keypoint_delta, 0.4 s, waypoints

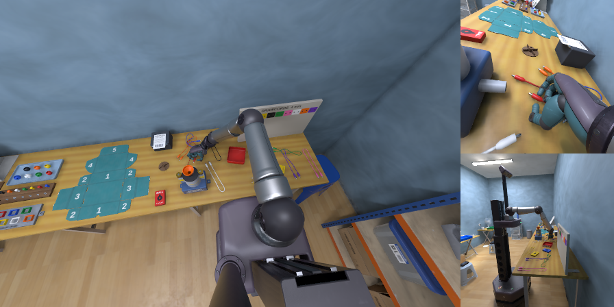R -231 906 488, -12 94 -31, -98 -6 21, 9, tips 17 29 106, 17 65 108, 6 43 74, -10 40 66, -21 39 60. Base. Camera 903, 0 86 51, 100 0 0

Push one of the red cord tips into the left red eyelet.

R504503508517499497508502499t500500500i500501500m500500500r500500500l500500500
